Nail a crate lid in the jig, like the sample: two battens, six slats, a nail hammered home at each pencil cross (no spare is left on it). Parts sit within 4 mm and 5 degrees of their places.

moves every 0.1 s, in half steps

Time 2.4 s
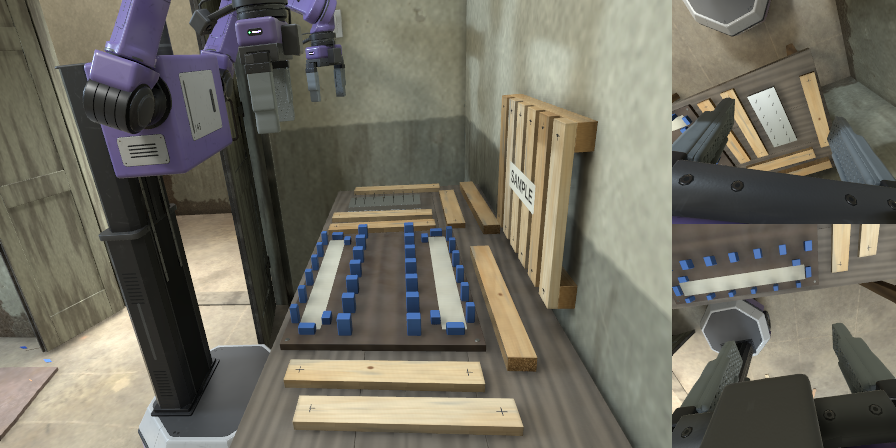C521 R482520402500600500491500400094e434447469 L497526553500600500564500577094e439449609

R500434500e497440501 L500434500e498440499
R500440500e498442499 L500438500e500442500
R500444500e500442500 L500442500e500442500
R500444500e500442500 L500442500e500442500
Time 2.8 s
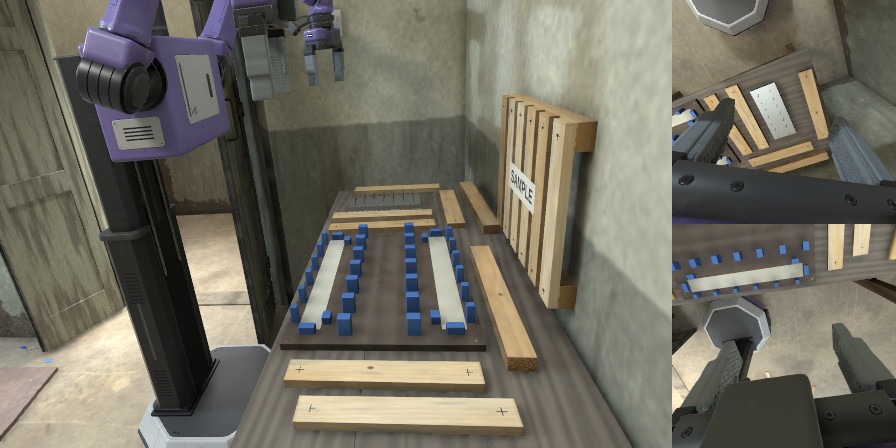C521 R482510402500600500491500400094e434437469 L497516553500600500564500576094e438440609

R498442499e500442500 L500442500e500442500
R497442501e500442500 L500444500e500442500
R500446500e500442500 L500448500e503444499
R500456500e504444501 L500456500e504444501
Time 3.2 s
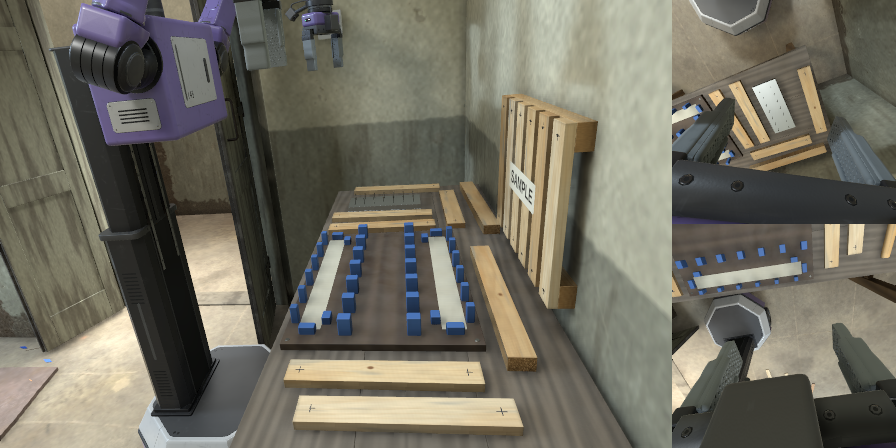C521 R482501402500600500491500400094e434428469 L497507553500600500564500576094e439430609

R500472500e504460501 L500472500e504460501
R500486500
hold
hold
hold
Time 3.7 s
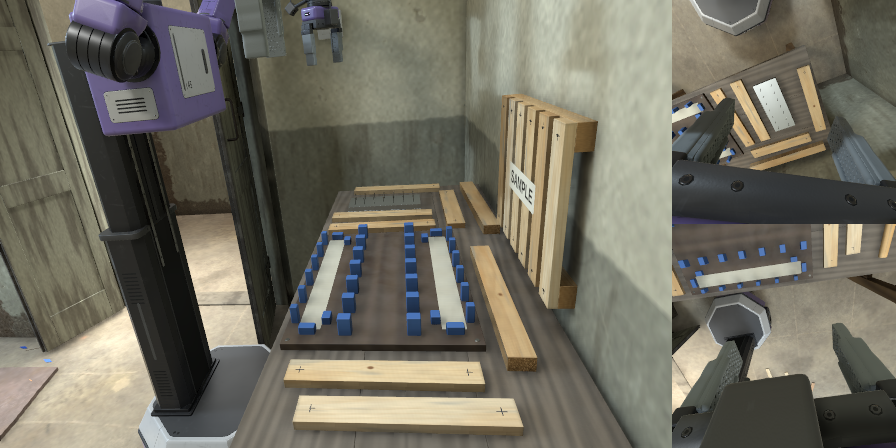C521 R482499402500600500491500400094e434423469 L497505553500600500564500576094e439425609

hold
B500500497
B500500491
B501500483
L498498499 B502500474
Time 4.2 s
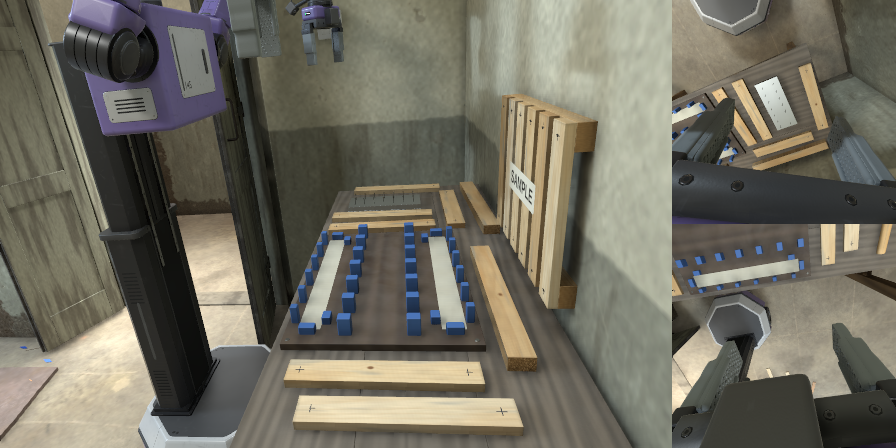C521 R479498401500600500489500401094e433423468 L498505550500600500566500575094e441425608

R499500497 L499498497 B502500466
B502500458
R497500498 B502500451
B503500443
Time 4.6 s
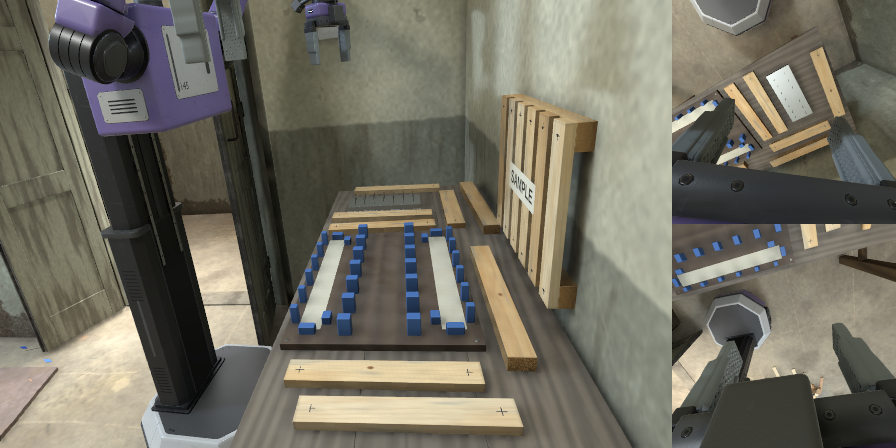C521 R466499391500600500478500403094e428423463 L501504537500600500574500567094e451425601

L499500497 B503500437
R498500499 L499500497 B504500432
B504500427
R498500499 B504500423
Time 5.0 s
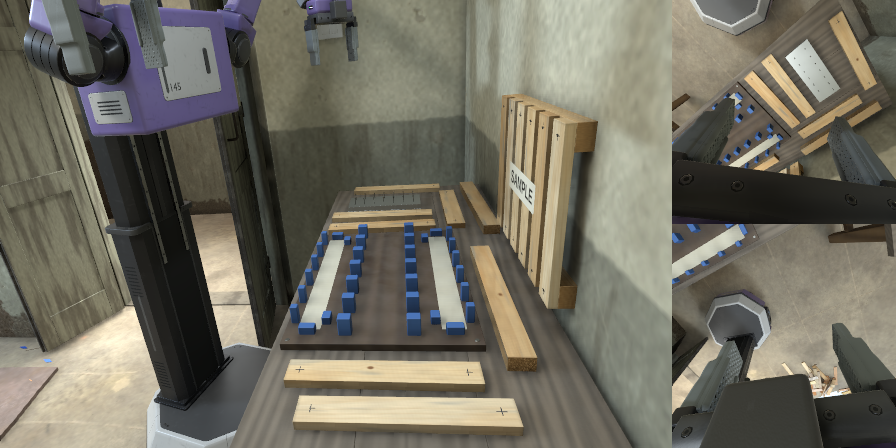C521 R440499378500600500459500409094e417423456 L503504515500600500586500552094e467425587

B504500419
B505500416
B505500413
R498500499 B505500412
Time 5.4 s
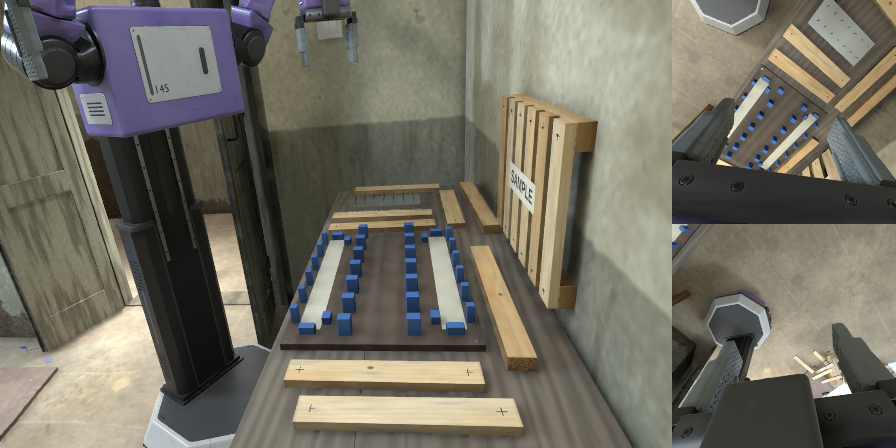C521 R406499370500600500439500421094e402423451 L500504488500600500595500530094e482425566

B505500412
L498498499500502500500 B505500413
B504500414
B504500415
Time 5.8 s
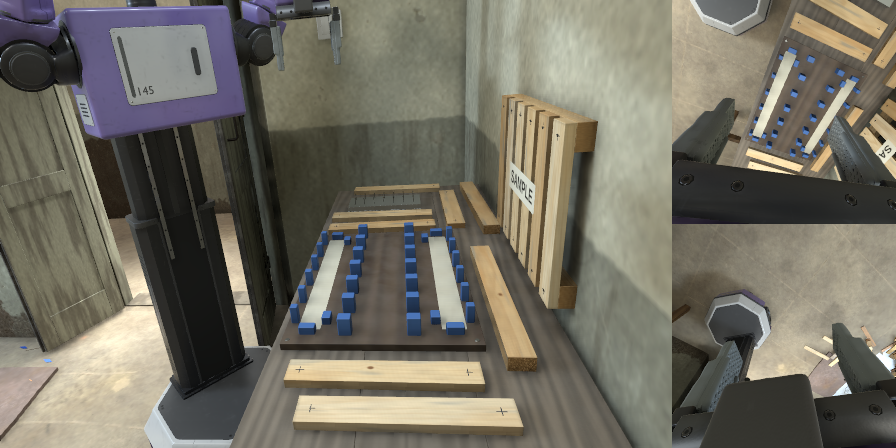C521 R369499369500600500421500438094e386423449 L490504460500600500600500504094e492425541

L499500502500500500500 B504500418
B505500422
B504500427
L502500501 B504500432
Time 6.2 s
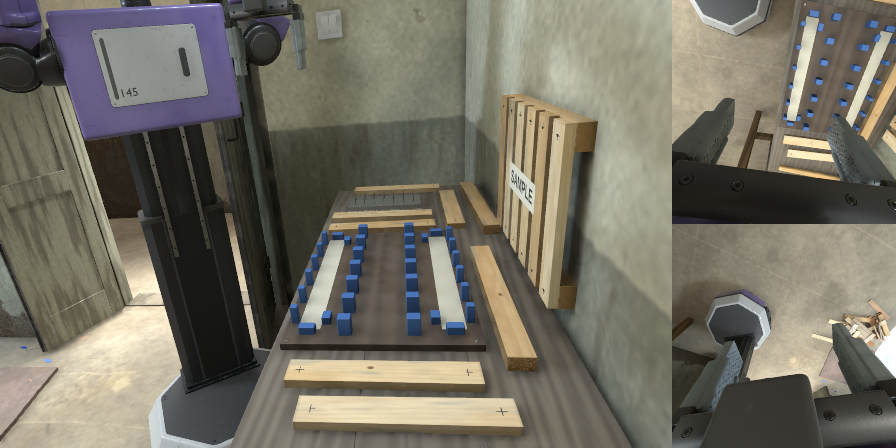C521 R337499378500600500409500458094e371423452 L475504439500600500598500482094e495425517

R502498501 B503500438
B503500445
R502498501 B503500452
B503500459
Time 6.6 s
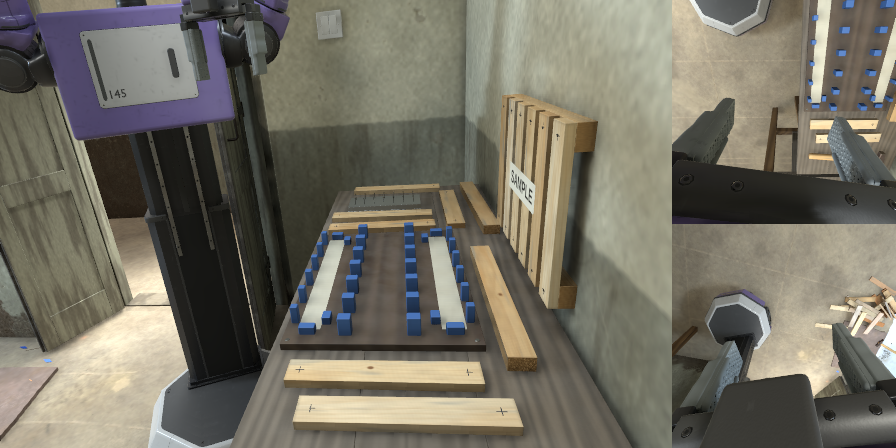C521 R315499388500600500404500473094e361423455 L461504426500600500594500466094e494425500

L504500501 B502500467
R504500498 B501500475
L503500502 B501500484
B501500492
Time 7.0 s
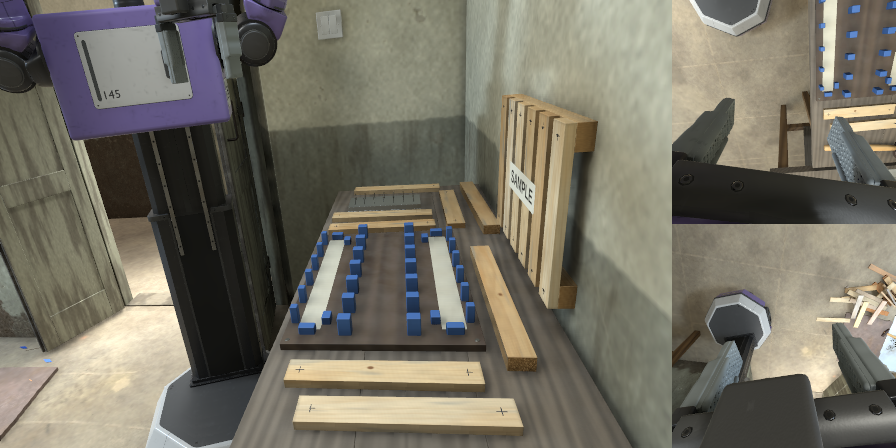C521 R306499394500600500402500481094e357423458 L455504420500600500591500459094e493425491

B505500498
R503500499 B514500500
B527500500
B540500500
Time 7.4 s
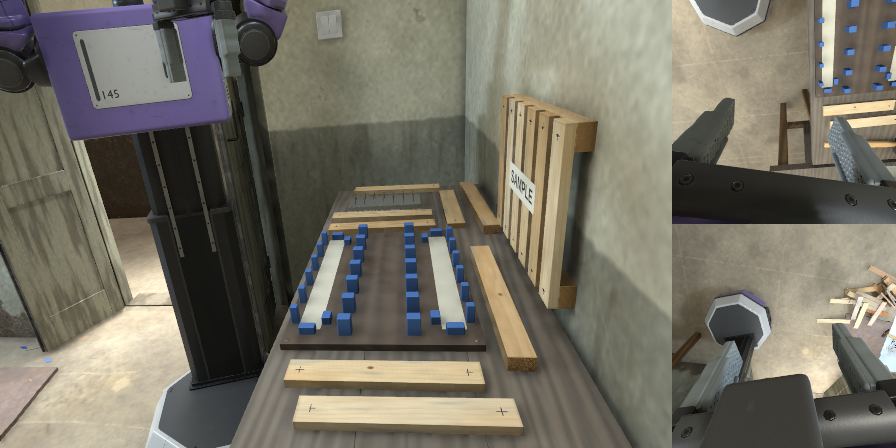C521 R307498390500600499402500481094e358423452 L455504417500600499591500459094e494425486

B551500499
L502504489 B560500499
B565500499
B567500499
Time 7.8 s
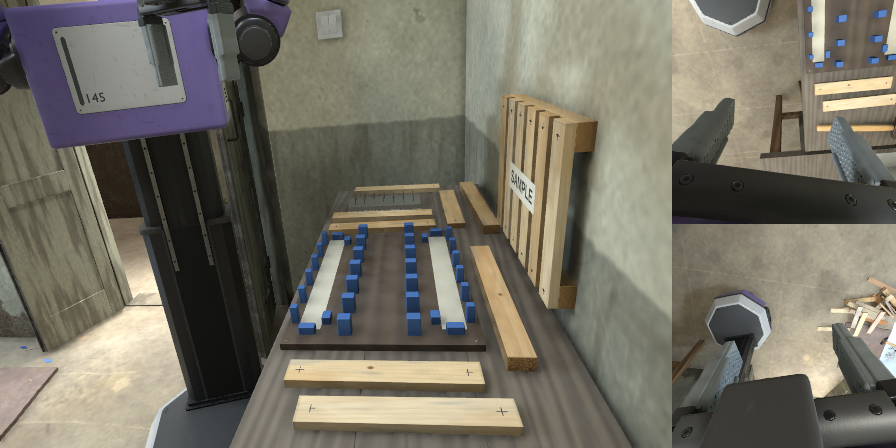C521 R311499365500600500402500481094e362423429 L460504392500600500591500459094e498425463

B566500499
B563500500
B557500500
B548500500
